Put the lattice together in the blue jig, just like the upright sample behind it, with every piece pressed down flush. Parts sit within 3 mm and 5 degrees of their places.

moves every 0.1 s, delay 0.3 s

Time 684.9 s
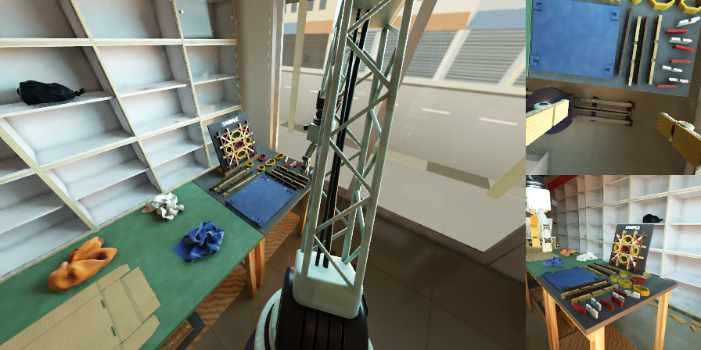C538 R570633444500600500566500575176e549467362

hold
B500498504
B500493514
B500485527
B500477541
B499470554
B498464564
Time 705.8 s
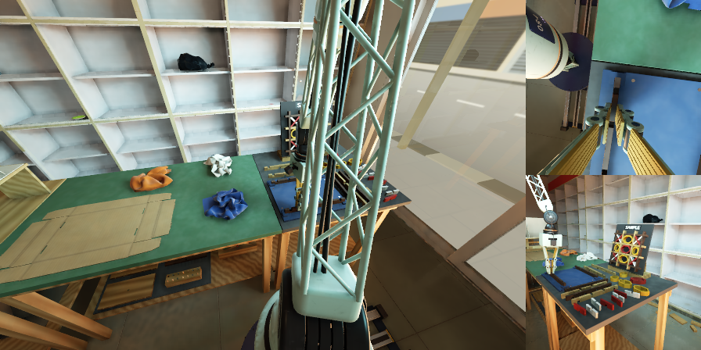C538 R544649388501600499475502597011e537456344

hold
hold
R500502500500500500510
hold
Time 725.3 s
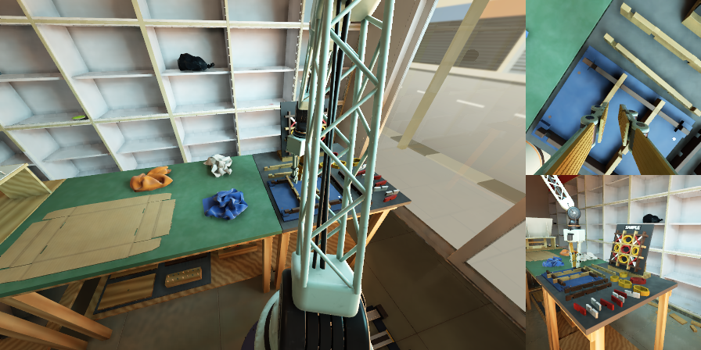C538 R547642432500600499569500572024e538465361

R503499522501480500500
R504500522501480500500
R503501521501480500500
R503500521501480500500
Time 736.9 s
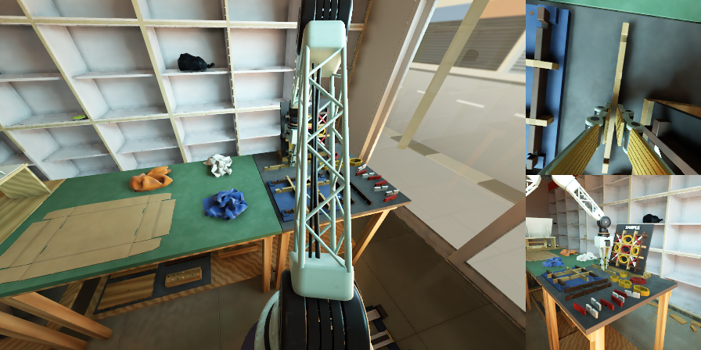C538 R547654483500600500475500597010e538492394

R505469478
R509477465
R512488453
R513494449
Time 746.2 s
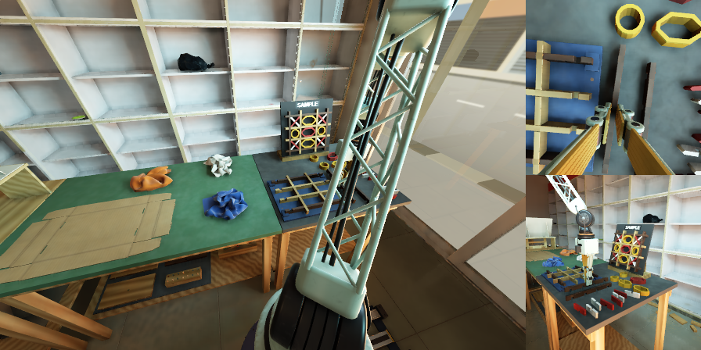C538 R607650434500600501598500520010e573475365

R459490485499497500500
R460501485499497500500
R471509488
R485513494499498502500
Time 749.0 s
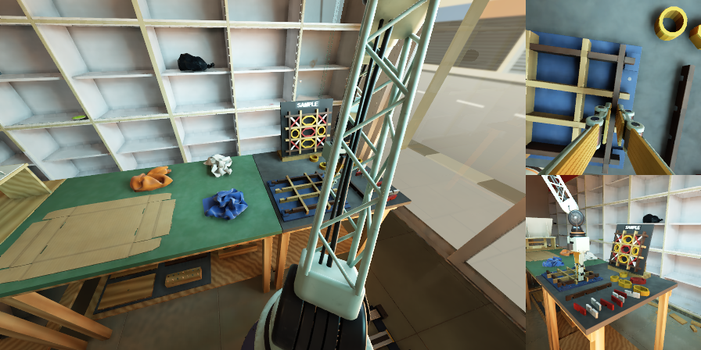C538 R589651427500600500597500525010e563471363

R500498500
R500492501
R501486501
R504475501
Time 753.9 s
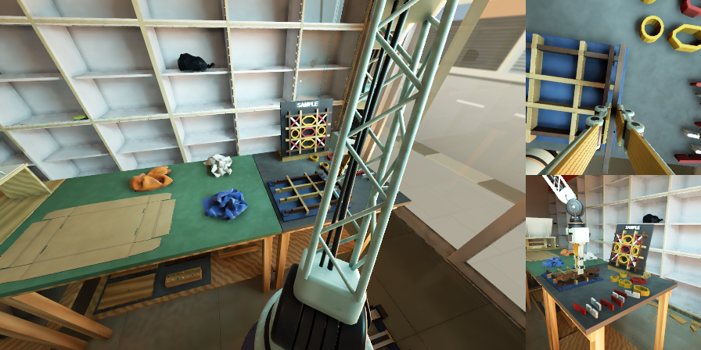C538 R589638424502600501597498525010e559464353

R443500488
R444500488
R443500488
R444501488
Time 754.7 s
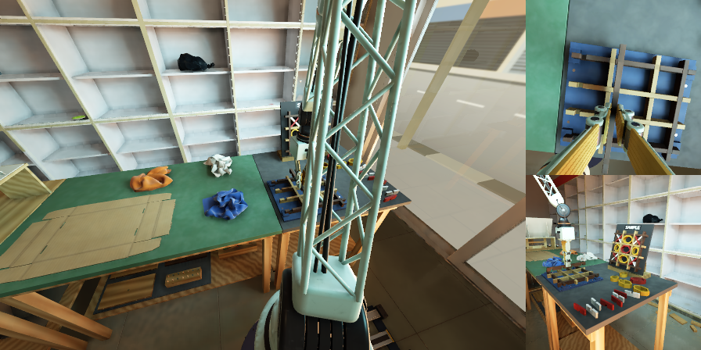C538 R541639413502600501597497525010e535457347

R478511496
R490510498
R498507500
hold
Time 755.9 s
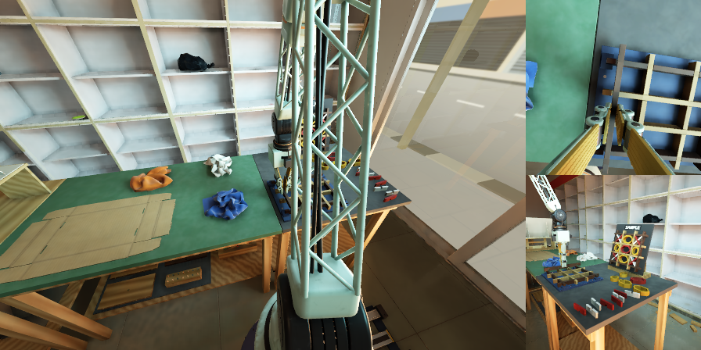C538 R527645411511599502596489525010e522459351

R504507500496500513500
R504507500497500513500
R503505498
R502503496
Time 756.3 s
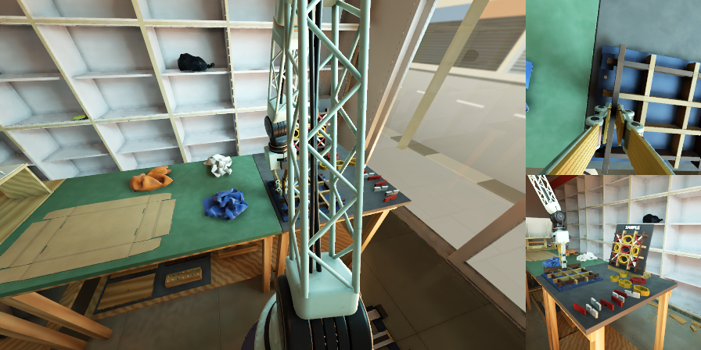C538 R527648411503600500597497525010e524460353

R501503496
R500505498
R500509500
R500510501
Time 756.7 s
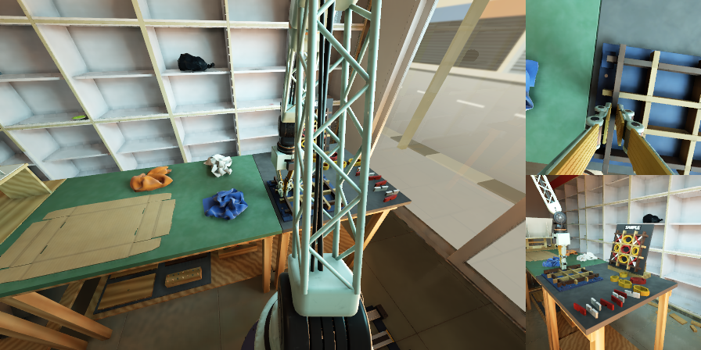C538 R527649410500600501597500525010e527460354

hold
hold
hold
R500502500500500500510
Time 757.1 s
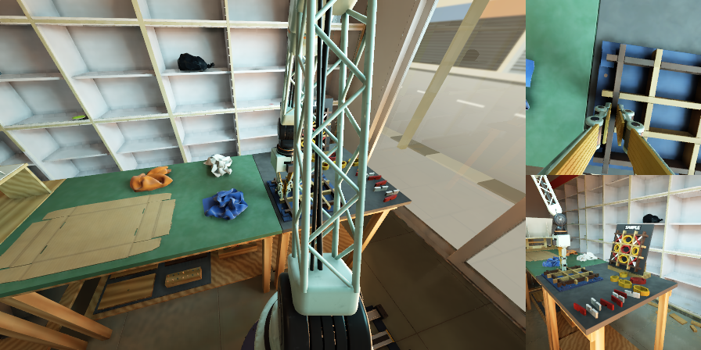C538 R527651411500600500597500525010e527462356

hold
hold
hold
R500497500
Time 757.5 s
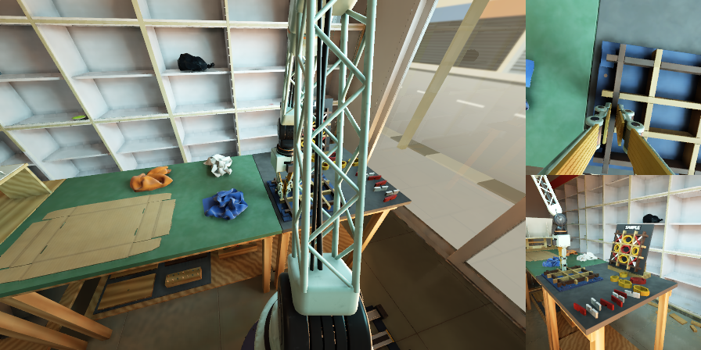C538 R527652410500600500597500525021e527462357

R499491500
R501481501500499500500
R505471504500498500500
R514470511500494500540
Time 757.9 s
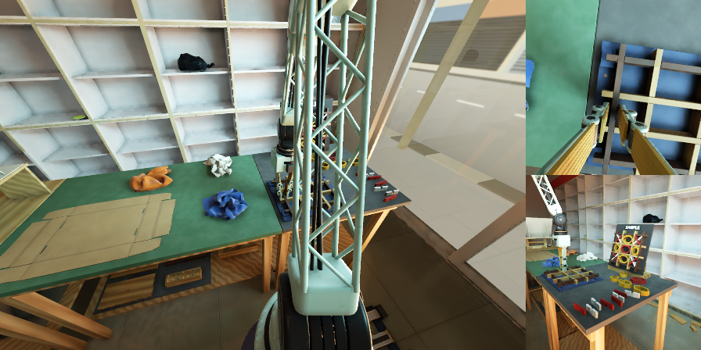C538 R527650410500600500597500525021e527461355

R525476519500488500540
R535486527499484500540
R540494530499482500540
R542499532500481499538
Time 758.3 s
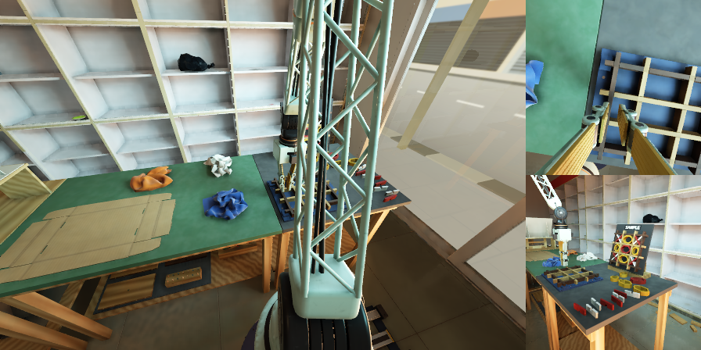C538 R532639415500600501594500534021e530457348

R543501532501481499500
R543500532501481499500
R543501533501481498500
R542501532501481498500
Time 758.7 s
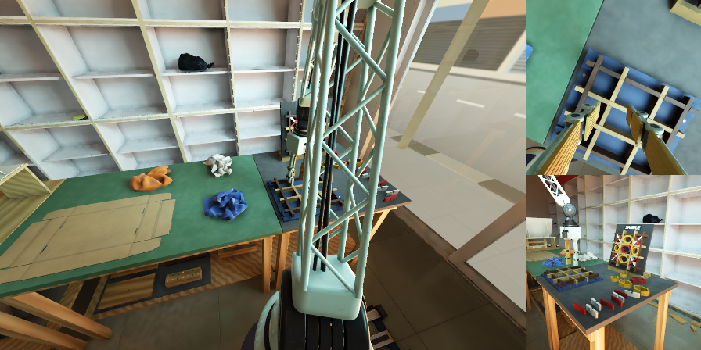C538 R551637429499600499580502560069e539461354

R542501532502482498500
R543501531502482498500
R542501532502481498500
R542501532501481498500
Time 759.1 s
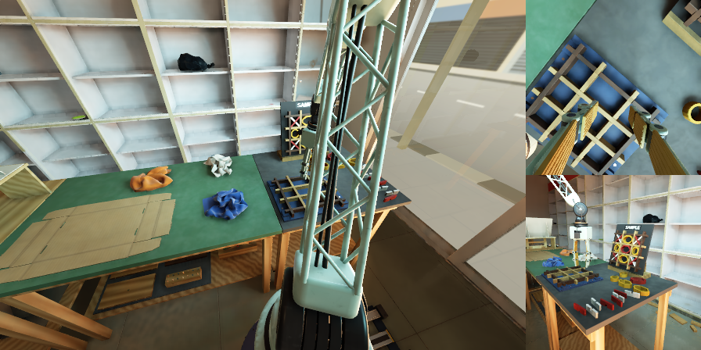C538 R566637440499600499563502577069e548467362

R542501532501481499500
R542501532502481499500
R542502532502481498500
R542501532502481498500
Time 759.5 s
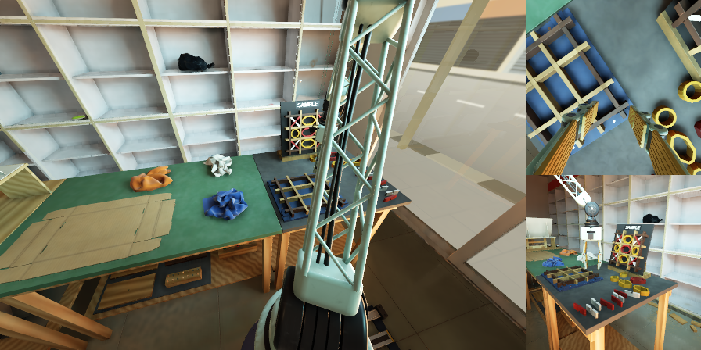C538 R583637453499600499540502592069e558474370

R542501532501482498500
R542501532502482499500
R541501532502481499500
R541502531502482499500
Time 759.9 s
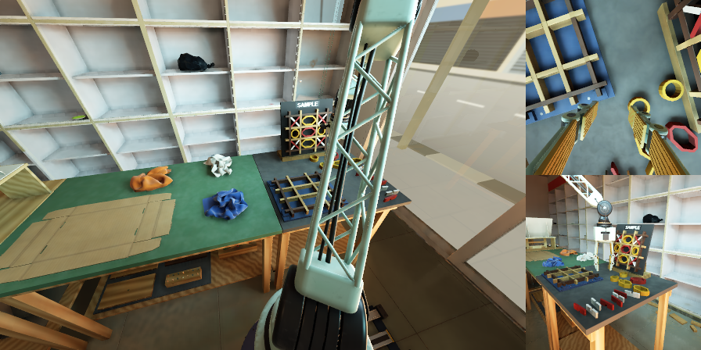C538 R602637468499600499510501599069e567483378

R540506531502482498500
R535512526502485498500
R526518520502488499500
R517521513502493499500
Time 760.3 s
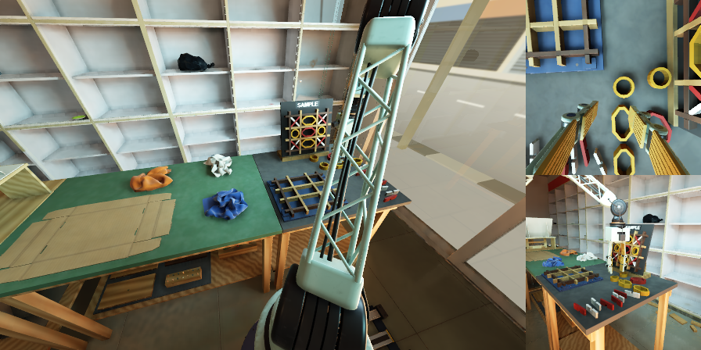C538 R617638479499600499487501599069e577495386

R508518506
R501510501501499498500
R499504500
R499501500501500499500
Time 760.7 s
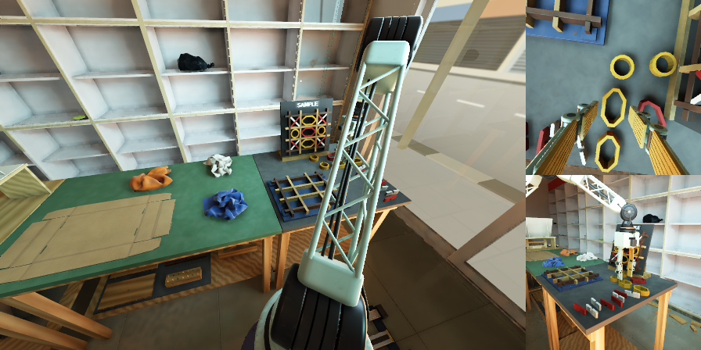C538 R625645485498600499475500597069e582504392

R500500500
hold
R500502501
R500505500
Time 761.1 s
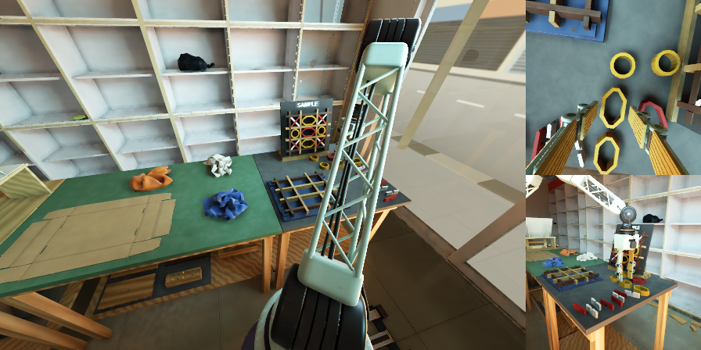C538 R625646485500600500475500597069e582503392

R501509500
R501512500
R500512500
R499509500
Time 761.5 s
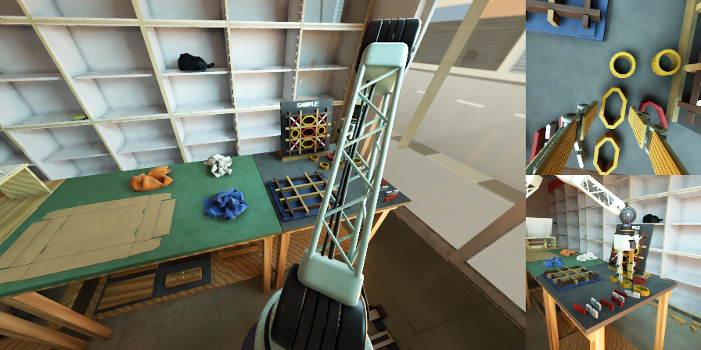C538 R625648485500600500475500597069e582504393

R500505500
R500502500
hold
R500500500500500500481
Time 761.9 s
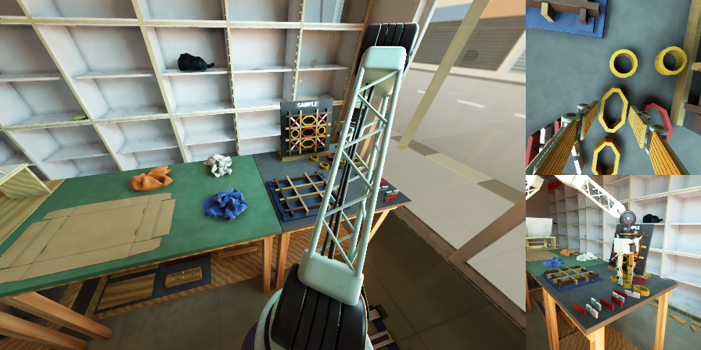C538 R625652485500600500475500597069e583506394

hold
hold
hold
hold
hold
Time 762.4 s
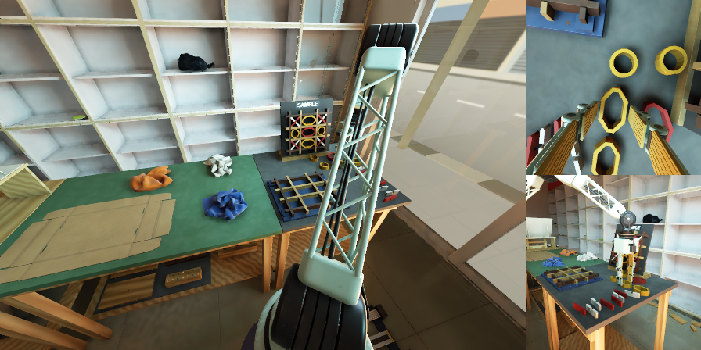C538 R625652485500600500475500597066e583506394

R500497500
R500491500
R498481499
R496470497
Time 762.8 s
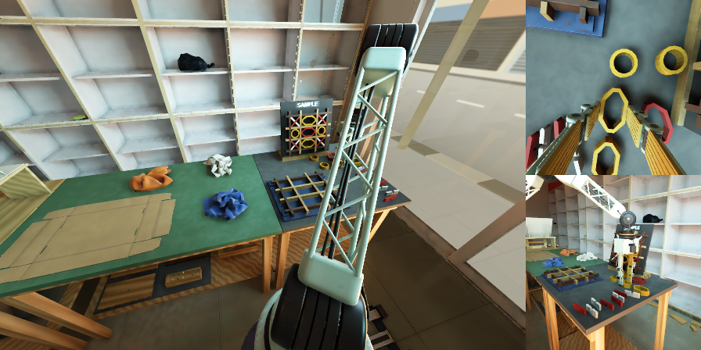C538 R625652485500600500475500597058e583506394

R488467491
R476472483
R464483476
R457491471
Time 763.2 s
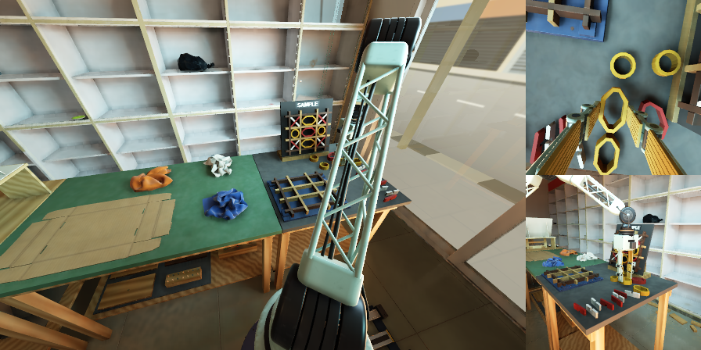C538 R624643485500600501475499597058e580499389

R454496469
R454499469
R454499468
R454500469
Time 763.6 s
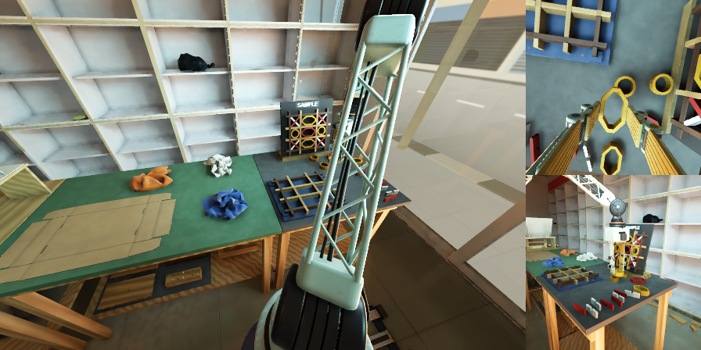C538 R609637474501600502475498597058e569486380

R454500468
R454500468
R454500468
R454499469
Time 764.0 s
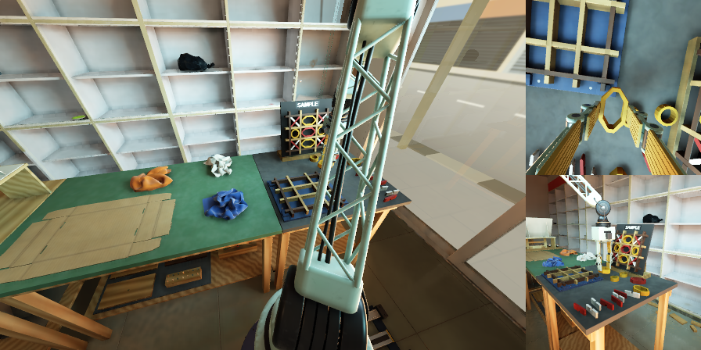C538 R588637460501600502475499597058e559476372

R454500469
R456501470
R461504474
R467508477
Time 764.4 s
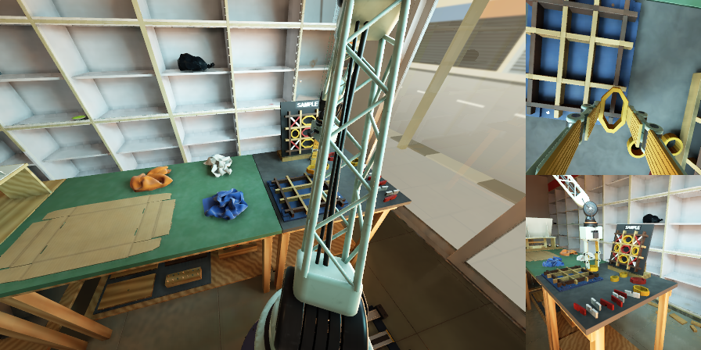C538 R569636447501600502475499597058e548468364

R477510484
R488511492
R496508498
R499505500
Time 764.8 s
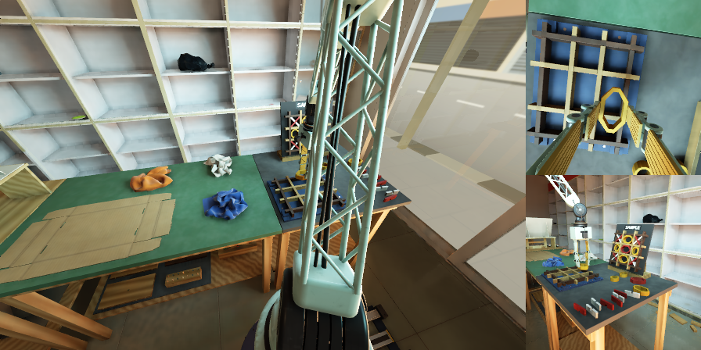C538 R556639437501600501475499597058e542465360

hold
hold
R501501500
R501503500
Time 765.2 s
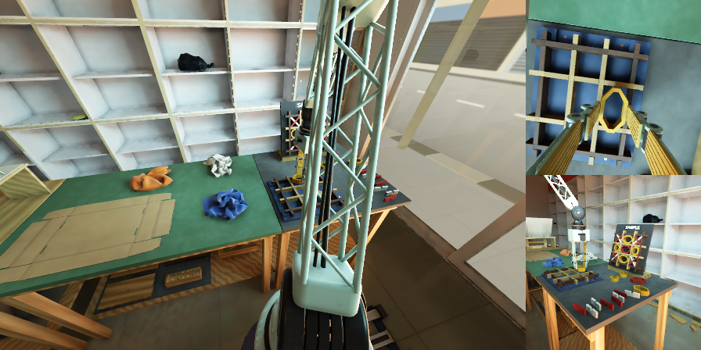C538 R554641436500600500475500597058e542466362

R501506500
R500508500
R500508500
R500507500
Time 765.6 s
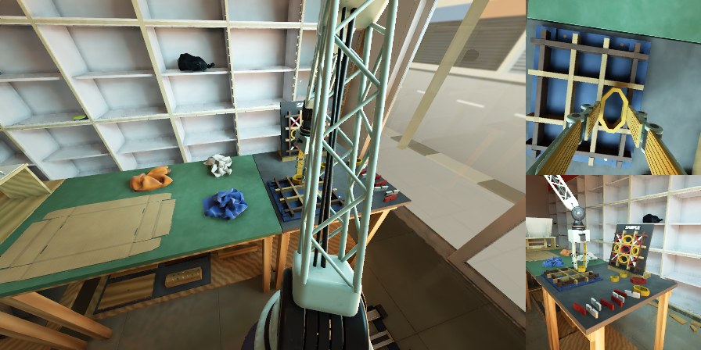C538 R554643436500600500475500597058e542467363

R500507500
R500507500
R500505500
hold
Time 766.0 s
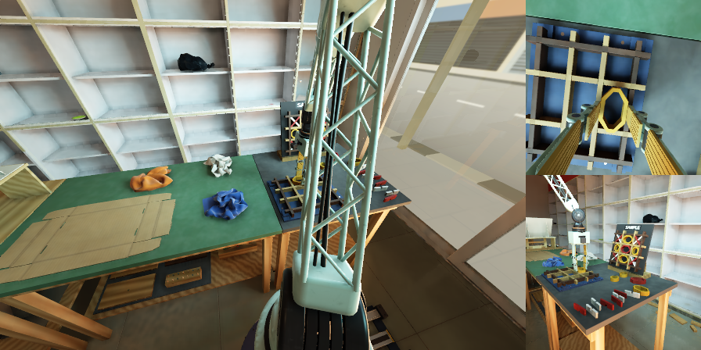C538 R554646436500600500475500597058e542468365

hold
R500501500500500500510
R500501500500500500507
hold
hold
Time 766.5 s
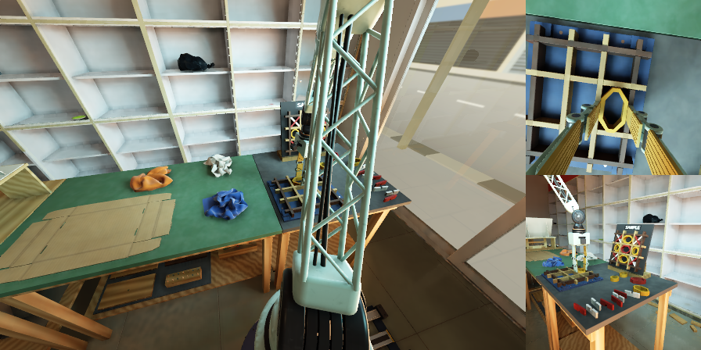C538 R554647436500600500475500597058e542468366

R500498500
R500492500
R500490500500500500479
hold
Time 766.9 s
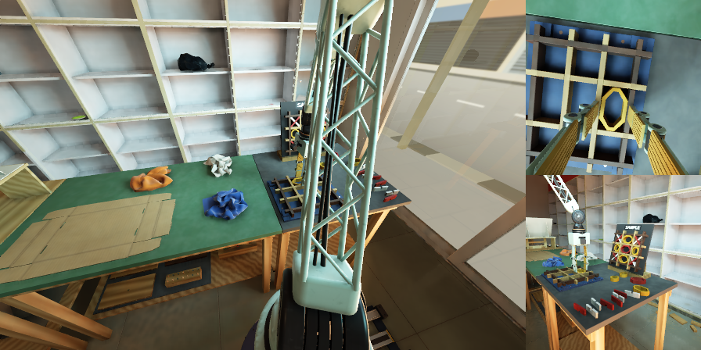C538 R554647436500600500475500597065e542468365

hold
R500500500
R500502500
R500507500
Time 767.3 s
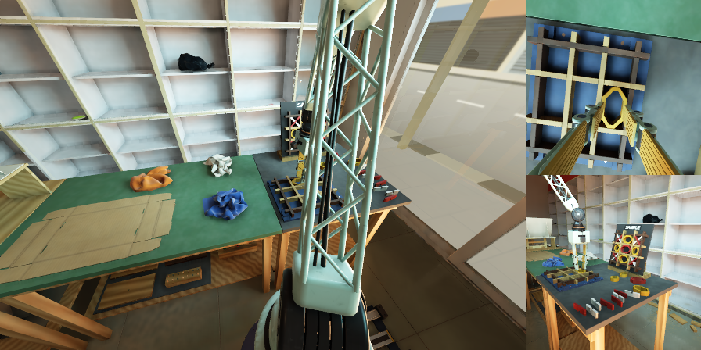C538 R554644436500600500475500597044e542467364

R500510500
R500508500
R500504500
hold
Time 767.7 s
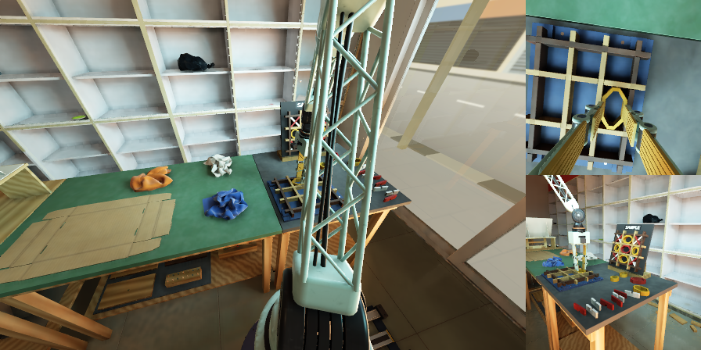C538 R554647436500600500475500597044e542468365

hold
R501496501
R504490502
R517486509
R531487518500500500525
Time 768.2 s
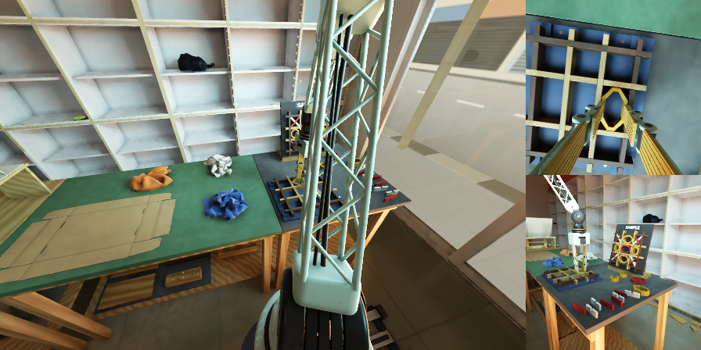C538 R554647436500600500475500597044e542468365

R543492525
R549496527
R552499529
R552500529
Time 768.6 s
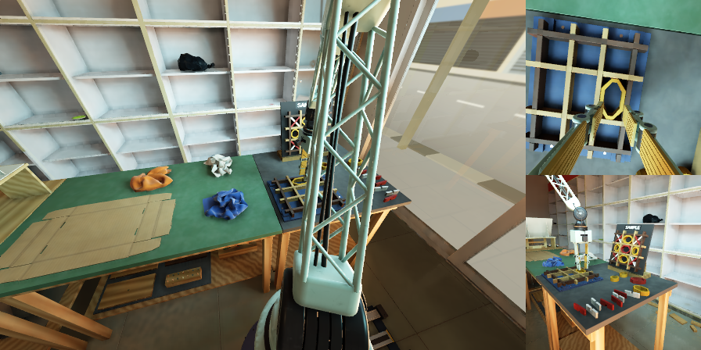C538 R562642441500600500475500597044e548469366

R552500529
R552501529
R552501529
R552501529
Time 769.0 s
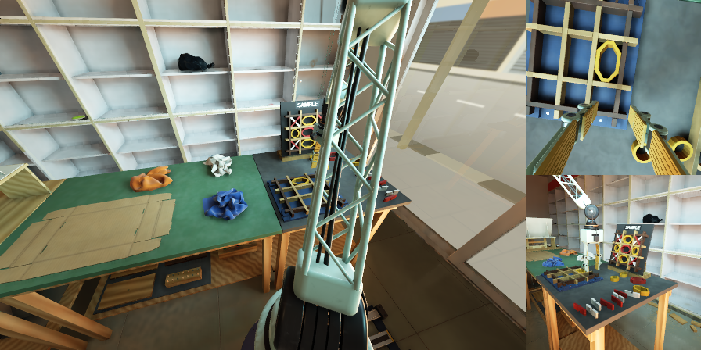C538 R583641453498600499475501597069e560477373

R552500530
R552501530
R552501529
R552501529
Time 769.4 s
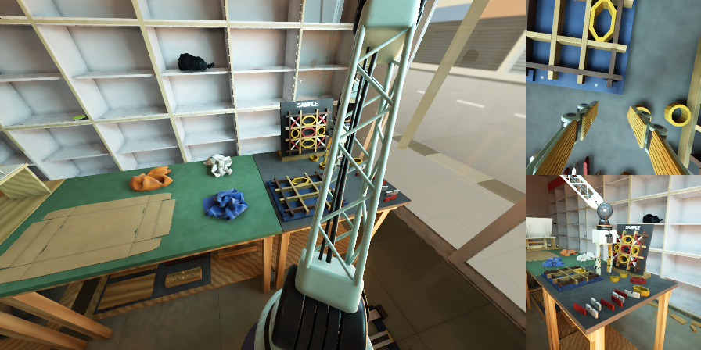C538 R607641467498600499475501597069e572486380

R552501530
R552501530
R552502529
R549503528
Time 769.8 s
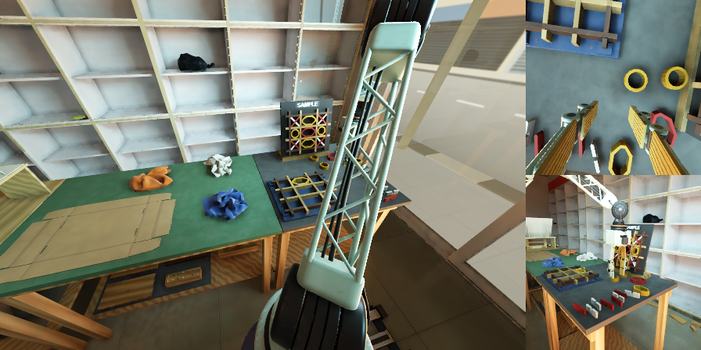C538 R628641478498600499475501597069e584499387

R543507525
R534510520
R521512512
R511511506
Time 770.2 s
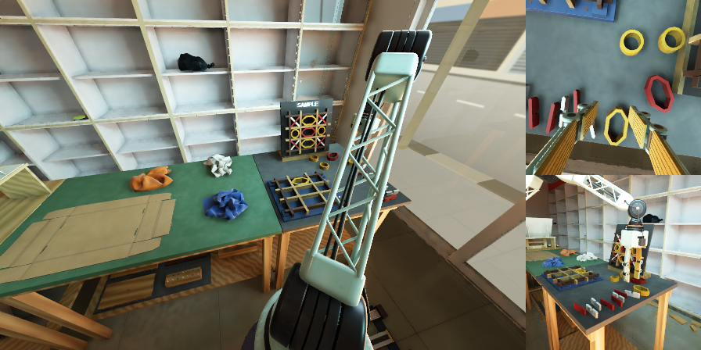C538 R646641488498600498475501597069e595516395

R503507503
hold
hold
hold
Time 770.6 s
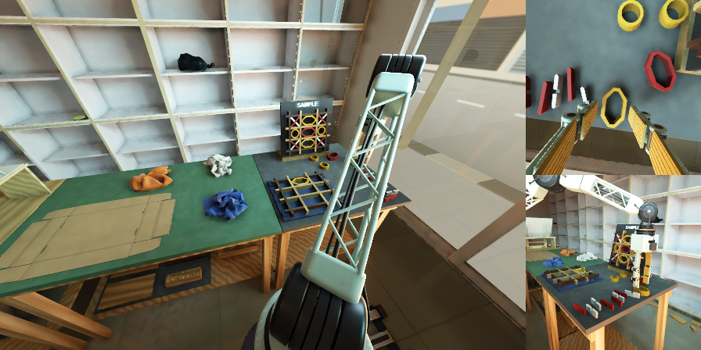C538 R654646493499600499475501597069e599522397

R499504500
R499508499
R499512499
R500512500
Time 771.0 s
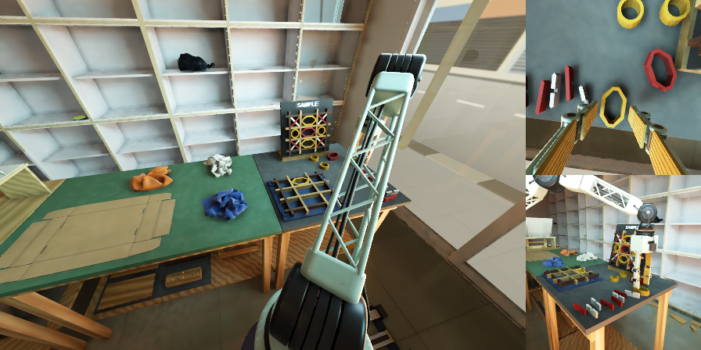C538 R654646493500600500475500597069e598521397

R500510501
R500507500
R500504500
hold
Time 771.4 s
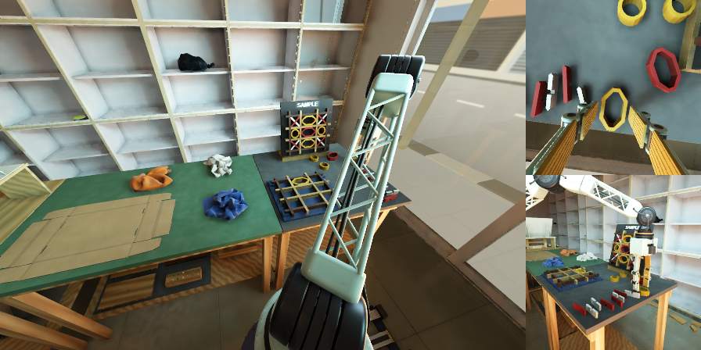C538 R654651493500600500475500597069e599523398

hold
R500499500500500500481
hold
hold
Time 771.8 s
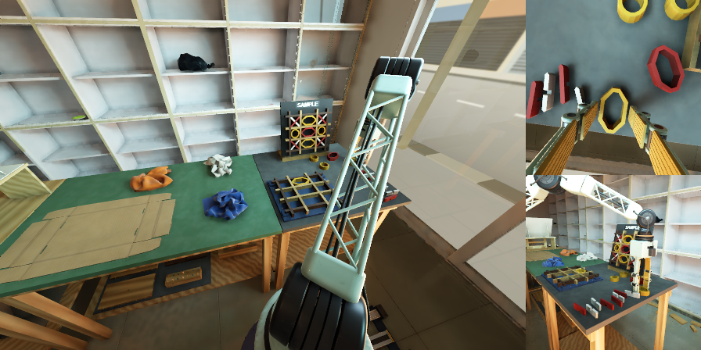C538 R654652493500600500475500597069e599524398

hold
hold
hold
R500497500
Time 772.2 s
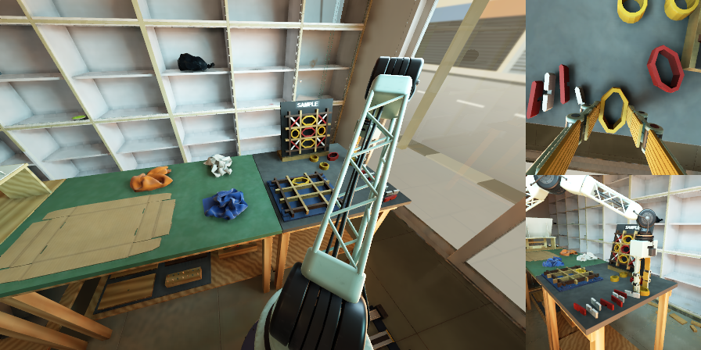C538 R654652493500600500475500597058e599524398

R500491500
R498480498
R495468495
R487466487
R476472476
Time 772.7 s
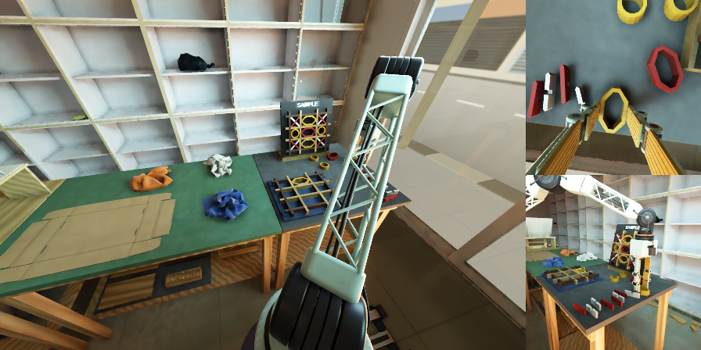C538 R654649493500600500475500597058e598521397

R467485466
R461491461
R459497459
R458499459
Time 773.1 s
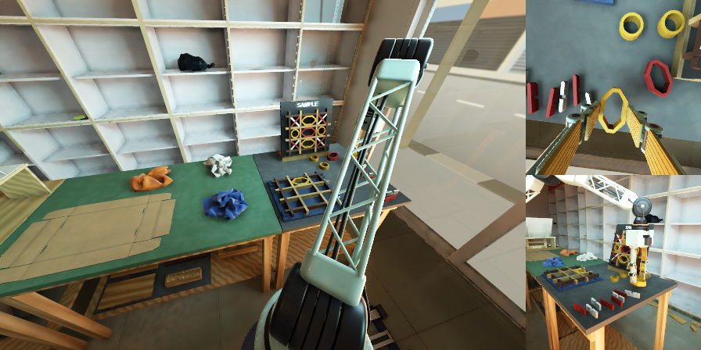C538 R645637484501600501475499597058e591505389

R458499459
R458499459
R458499458
R458500459
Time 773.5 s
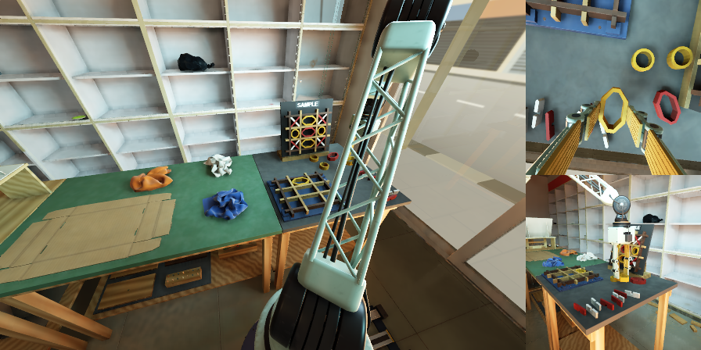C538 R630637469502600502475498597058e581488377

R458500458
R459500458
R459499459
R458499459
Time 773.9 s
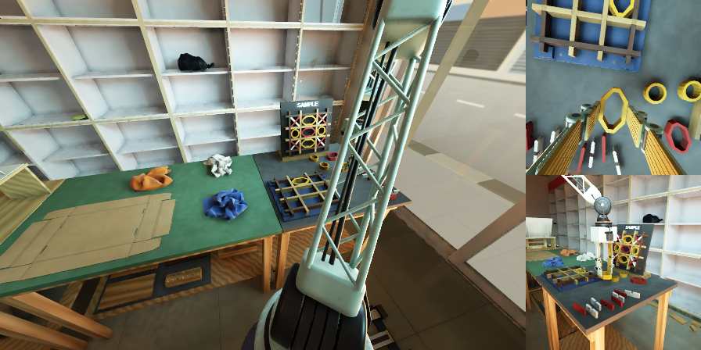C538 R613637452501600502475498597058e571476367

R459500459
R458500459
R459500459
R459499459
